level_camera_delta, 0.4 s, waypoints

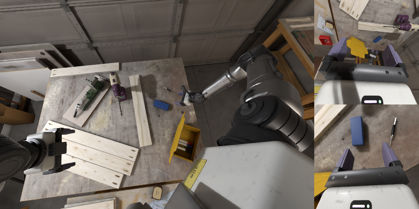R 158 823 366, -69 69 23, 33 2 94, 74. L -296 427 12, 9 99 13, -18 -11 98, 94. Base. Head -52 69. Camera 1817, 0 93 36, 100 0 0

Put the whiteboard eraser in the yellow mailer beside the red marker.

R367511504502505502500 L500500500
